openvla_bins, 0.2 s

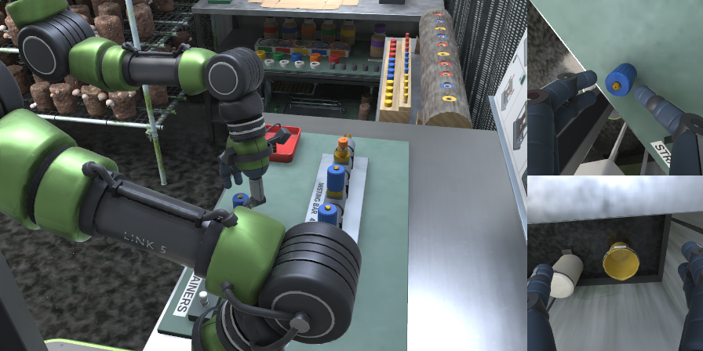R -21 261 548, 4 81 58, 98 9 -19, 126, tips 0 -75 146, 12 74 147, -12 74 147. L -42 29 912, -15 60 78, 50 73 -47, 38, tips 0 28 146, 12 -26 147, -12 -27 146. Base. Camera 617, -4 -81 -58

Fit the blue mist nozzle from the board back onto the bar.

128 128 128 128 128 128 255 128 128 128 128 128 128 128 128 128 129 136 134 128 128 128 73 128 126 128 128 130 128 128 130 128 128 128 128
